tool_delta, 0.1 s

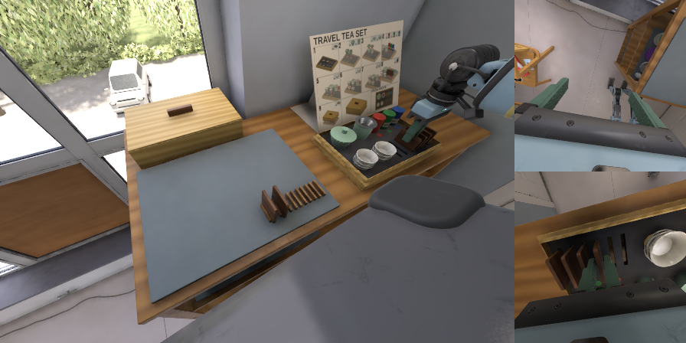R 476 379 450, 1 100 -1, -89 0 -45, 15. L -487 148 8, 0 100 0, 87 0 50, 110. Base. Head -30 51. Camera 441, 0 78 63, 100 0 0

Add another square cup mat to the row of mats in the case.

R500500498 L500500500 B500500500
